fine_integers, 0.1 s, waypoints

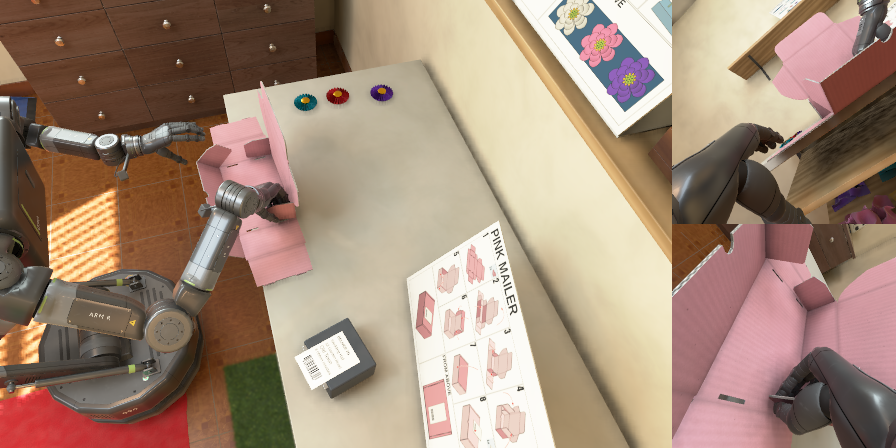R 607 -85 815, 32 -21 -92, 33 94 -10, 0, tips 12 35 124, 18 46 121, 5 48 124, -12 49 121, -27 49 109. L 448 244 778, 78 -10 -62, -61 7 -79, 96, tips 15 12 123, 21 -106 124, 4 -106 125, -13 -106 122, -28 -104 102. Base. Camera 514 -781 1878, 19 49 -85, 94 -35 1
60728,-8475,81470,4426,27419,-2312,0,1213,3488,12350,1794,4576,12104,496,4841,12358,-1179,4924,12103,-2705,4940,10865,44796,24358,77823,-15901,17960,-8786,9600,1513,1175,12315,2126,-10559,12401,363,-10613,12484,-1254,-10626,12178,-2831,-10424,10231,0,0,0

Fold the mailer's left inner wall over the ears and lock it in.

60562,-8914,79295,4434,27664,-2563,0,1907,6777,10821,1936,3680,11728,499,4373,12100,-1147,4705,11999,-2718,4940,10864,44721,24594,74774,-15811,17857,-8877,9568,1528,1202,12300,2122,-10570,12398,368,-10624,12483,-1246,-10592,12171,-2793,-10341,10276,-21,-7,-9
